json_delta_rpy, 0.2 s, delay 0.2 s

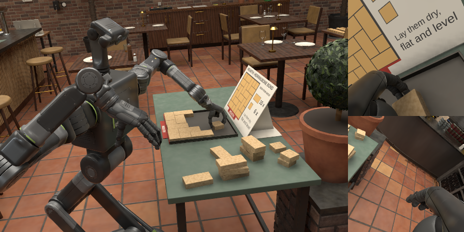R 329 -289 350, 0 0 -100, 94 35 0, 96, tips 15 -12 123, 21 106 124, 4 106 125, -13 107 122, -28 104 102. L 308 534 25, 0 0 -100, -71 -71 0, 51, tips 15 -13 125, 24 -78 125, 6 -78 125, -10 -40 58, -21 -40 53. Base. Camera 783 -969 783, -40 82 -41, 91 41 -7

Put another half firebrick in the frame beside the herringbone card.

{"right": {"position": {"x": 0.4, "y": 0.2, "z": -0.1}}, "left": {"position": {"x": -10.0, "y": 22.1, "z": 22.3}, "rotation": {"roll": -0.1, "pitch": 0.0, "yaw": -1.8}, "grip": 0.38, "little": {"little_x": -0.2, "little_y": -0.4, "little_z": -0.9}}}
